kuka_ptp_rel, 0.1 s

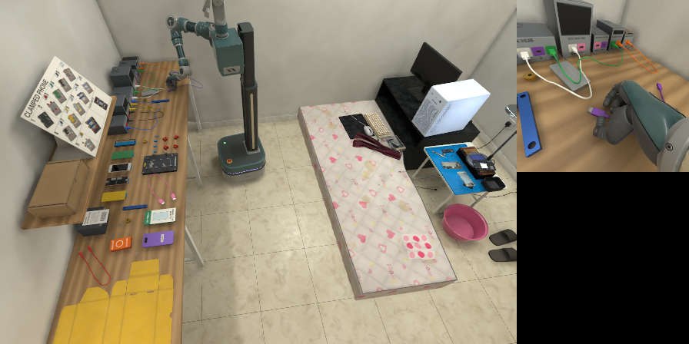R joints 93 44 -146 125 -163 82 -1, 460 -219 12, 42 16 -89, 50 -86 7, 12, tips 17 28 107, 18 66 108, 6 44 74, -10 40 66, -21 39 60. Torso joints 700. Base. Camera 262 1647 1305, -15 -58 -80, -97 26 -1

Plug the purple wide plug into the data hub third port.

PTP_REL {A1 -0.17, A2 -0.18, A3 -0.15, A4 -0.30, A5 -0.13, A6 -0.17, A7 0.24}
GRIP(11.8)
